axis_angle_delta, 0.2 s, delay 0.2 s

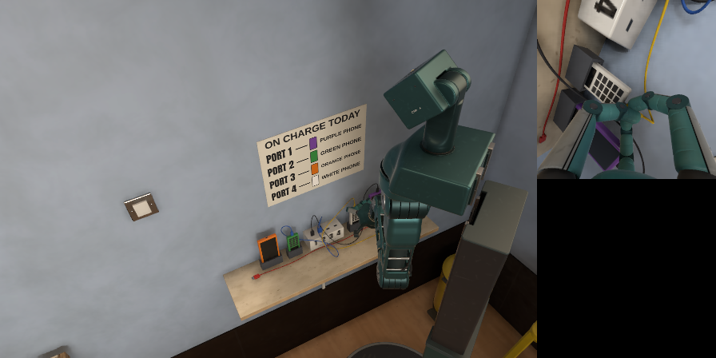R 362 -325 118, 75 -45 -48, 41 -25 88, 8, tips 0 12 127, 10 6 137, -12 7 137. Base. Camera -116 713 1285, 51 -57 -65, -81 -58 -12

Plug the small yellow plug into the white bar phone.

position: 0.1 0.0 -0.3; rotation: 0.62 0.71 -0.34 0.1; gripper: 1.1; thumb: 0.0 0.2 -0.2; index: -2.2 -1.3 -2.3; middle: 2.3 -1.3 -2.3
